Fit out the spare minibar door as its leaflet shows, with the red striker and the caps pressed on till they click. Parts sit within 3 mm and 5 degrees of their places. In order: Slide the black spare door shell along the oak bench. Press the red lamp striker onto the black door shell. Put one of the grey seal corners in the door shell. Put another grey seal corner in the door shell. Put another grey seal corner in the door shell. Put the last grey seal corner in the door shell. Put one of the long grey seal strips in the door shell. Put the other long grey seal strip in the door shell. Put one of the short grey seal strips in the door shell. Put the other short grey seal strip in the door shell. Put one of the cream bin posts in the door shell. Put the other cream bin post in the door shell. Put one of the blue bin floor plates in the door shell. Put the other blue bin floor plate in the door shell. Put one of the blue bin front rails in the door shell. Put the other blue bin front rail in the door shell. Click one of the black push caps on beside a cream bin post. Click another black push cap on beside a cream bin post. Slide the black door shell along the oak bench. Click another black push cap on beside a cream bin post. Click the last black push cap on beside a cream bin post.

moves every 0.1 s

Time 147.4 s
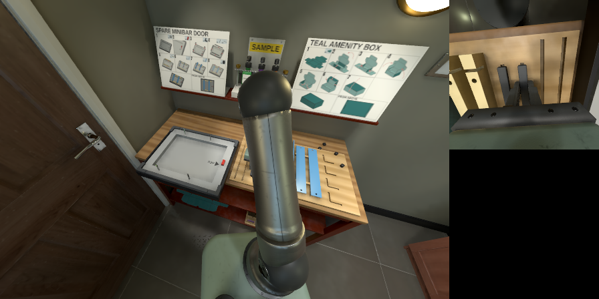C549 R539674363500600500405500531016e518541314

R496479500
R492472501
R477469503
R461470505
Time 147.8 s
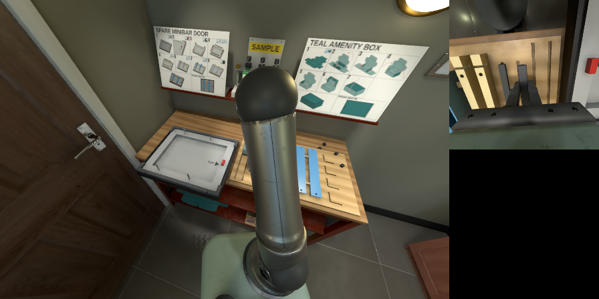C549 R533662363500600500405500531016e516536305

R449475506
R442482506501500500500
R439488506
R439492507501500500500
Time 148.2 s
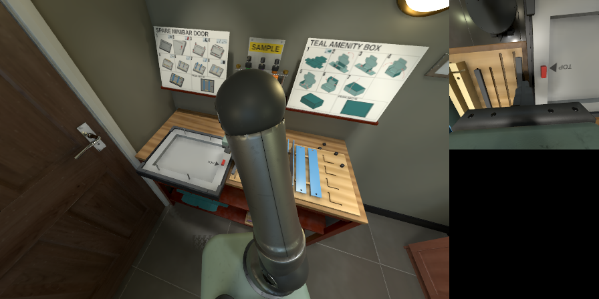C549 R509653366500600501405500531000e508535297

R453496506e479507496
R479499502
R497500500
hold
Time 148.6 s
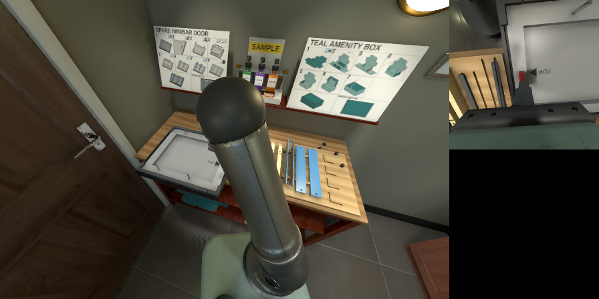C549 R497652368501600502405500531000e502536296

hold
R500494500500500500540
R500488500500500500540
R500488500500500500540
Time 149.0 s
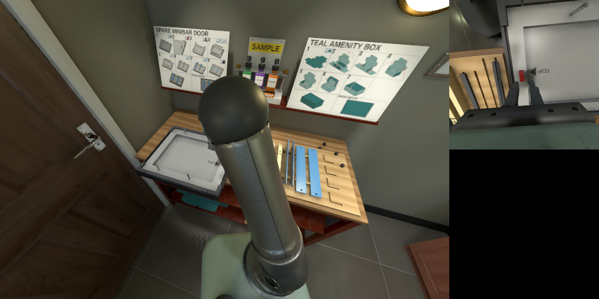C549 R497649367501600502405500531036e504535295

R500491500500500500514
R500495500
hold
hold
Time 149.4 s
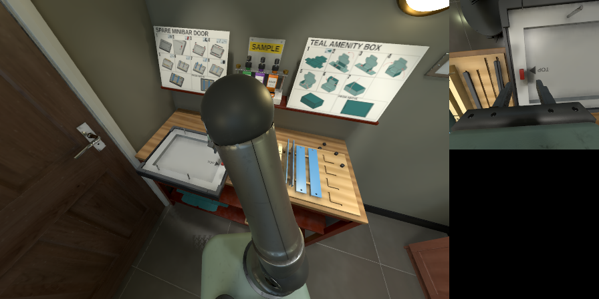C549 R497647367500600502405500531050e504535294

hold
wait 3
R504494500
R510490501500501500471
R524492501
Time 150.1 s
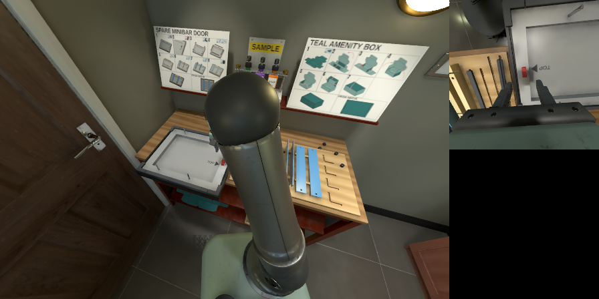C549 R500644368500600502405500531036e506534293

R537499502499502500500
R545508502499503500500
R543516502499503500500
R530525501499502500500
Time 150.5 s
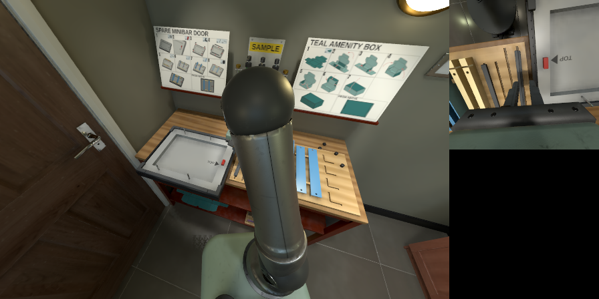C549 R517647369500600501406500535021e511533297

R517532501
R508530501500501500500
R504524500
R502517500
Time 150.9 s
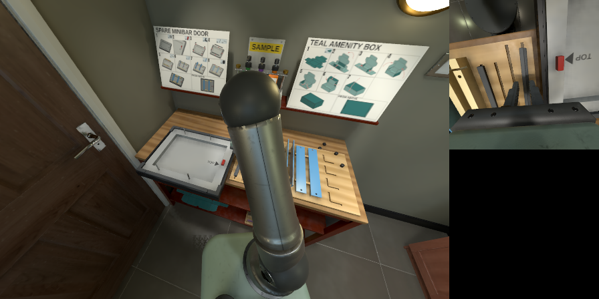C549 R522660369500600500407500536021e510538305

R500512500
hold
R500501500
hold
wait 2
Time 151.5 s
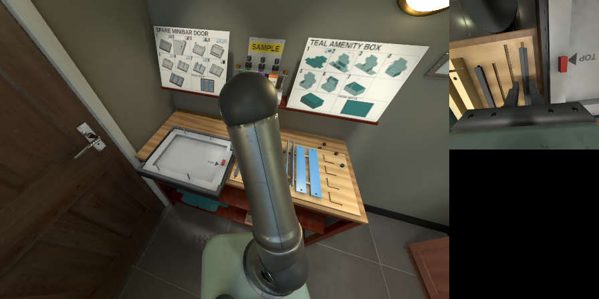C549 R522663369500600500407500536021e510539307

R500508500
R499515500e494508510
R499517500
R500514500
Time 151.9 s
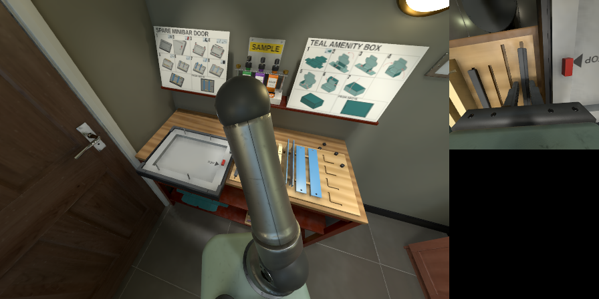C549 R522669369500600500407500536021e508542310

R501510500
R500506500500500500494
R500503500
hold
